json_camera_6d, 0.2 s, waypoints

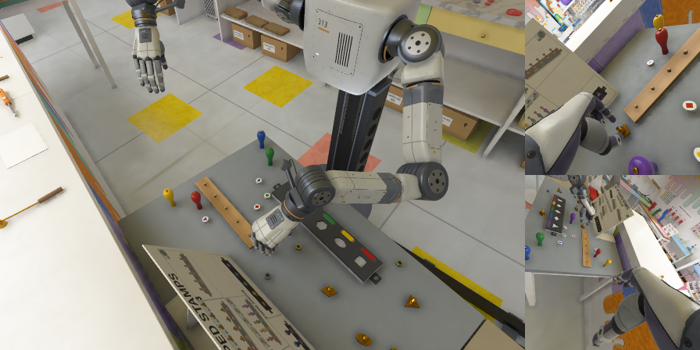R -300 -295 942, 5 63 77, 7 77 -64, 96, tips 15 -12 123, 21 106 124, 4 106 125, -13 107 122, -28 104 102. L 13 172 805, 2 64 77, 92 -31 24, 12, tips 15 -28 124, 15 -66 126, 6 -44 74, -10 -40 66, -21 -39 60. Base. Camera 1638, -5 -63 -77
{"right": {"position": [-0.300, -0.295, 0.942], "rotation": [0.996, -0.089, 0.009, 0.074, 0.768, -0.636], "gripper": 0.096, "thumb": [0.015, -0.012, 0.123], "index": [0.021, 0.106, 0.124], "middle": [0.004, 0.106, 0.125], "ring": [-0.013, 0.107, 0.122], "little": [-0.028, 0.104, 0.102]}, "left": {"position": [0.013, 0.172, 0.805], "rotation": [-0.393, -0.700, 0.597, 0.919, -0.312, 0.239], "gripper": 0.012, "thumb": [0.015, -0.028, 0.124], "index": [0.015, -0.066, 0.126], "middle": [0.006, -0.044, 0.074], "ring": [-0.010, -0.040, 0.066], "little": [-0.021, -0.039, 0.060]}, "base": [0.000, 0.000, 0.000]}

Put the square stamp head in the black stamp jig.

{"right": {"position": [-0.300, -0.295, 0.942], "rotation": [0.996, -0.089, 0.009, 0.074, 0.768, -0.636], "gripper": 0.096, "thumb": [0.015, -0.012, 0.123], "index": [0.021, 0.106, 0.124], "middle": [0.004, 0.106, 0.125], "ring": [-0.013, 0.107, 0.122], "little": [-0.028, 0.104, 0.102]}, "left": {"position": [0.014, 0.182, 0.817], "rotation": [-0.393, -0.700, 0.596, 0.919, -0.311, 0.240], "gripper": 0.013, "thumb": [0.015, -0.027, 0.125], "index": [0.014, -0.066, 0.126], "middle": [0.007, -0.044, 0.075], "ring": [-0.010, -0.040, 0.066], "little": [-0.021, -0.039, 0.060]}, "base": [0.000, 0.000, 0.000]}
